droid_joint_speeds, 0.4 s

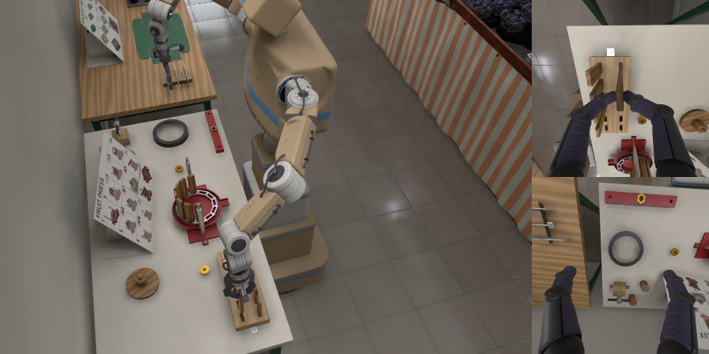R joints 119 45 -128 106 -68 14 57, 380 -348 314, 0 0 -100, 0 100 0, 126, tips 0 -74 146, 0 74 147. L joints 88 65 -123 54 -60 19 -95, 331 635 184, 0 0 -100, 100 2 0, 4, tips 0 10 146, 0 -10 146. Torso joints 659. Base. Camera 456 1266 1537, -20 -61 -77, -96 29 1

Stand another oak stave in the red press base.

[0.00, 0.00, 0.00, -0.01, 0.00, 0.00, 0.00, 0.00, 0.000, 0.000, 0.000, 0.000, 0.000, 0.000, 0.04, 0.29, 0.37, 1.31, -0.21, -0.71, 1.25, 1.00, 0.000, 0.000, 0.000, 0.000, 0.000, 0.000, 0.000, 0.000, 0.000, 0.000]
